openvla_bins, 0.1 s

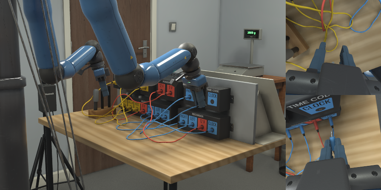R 231 35 1601, 28 89 37, 56 16 -82, 10. L -180 -11 1912, 26 94 21, 11 19 -98, 34. Base. Camera 500, 0 -98 -19

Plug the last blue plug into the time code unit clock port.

133 126 134 128 125 127 1 128 128 128 128 128 128 93 128 128 128
